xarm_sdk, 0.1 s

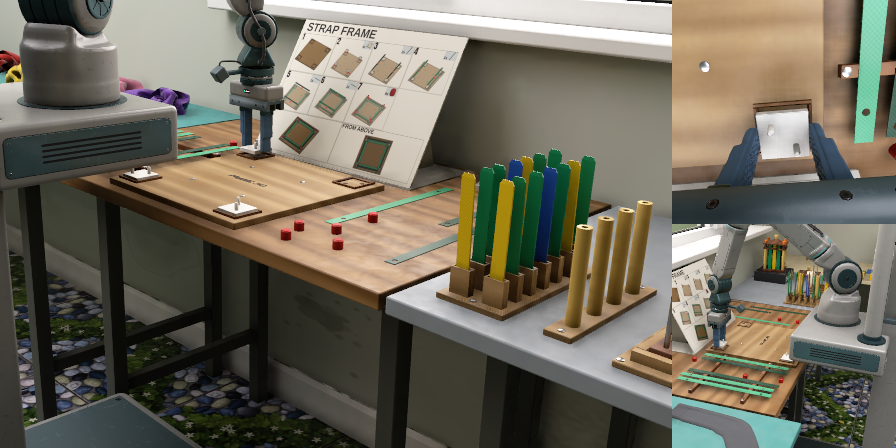R 483 66 38, 0 0 -100, -3 100 0, 45. Base. Camera -589 -1251 422, 67 68 -31, 72 -70 3
arm.set_servo_cartesian([483.3, 66.0, 37.8, -179.8, -0.2, -178.1])
arm.set_gripper_position(348)
base.move(0.0, 0.0, 0.0)

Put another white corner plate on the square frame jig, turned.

arm.set_servo_cartesian([483.4, 66.1, 30.7, -179.8, -0.1, -178.1])
arm.set_gripper_position(271)
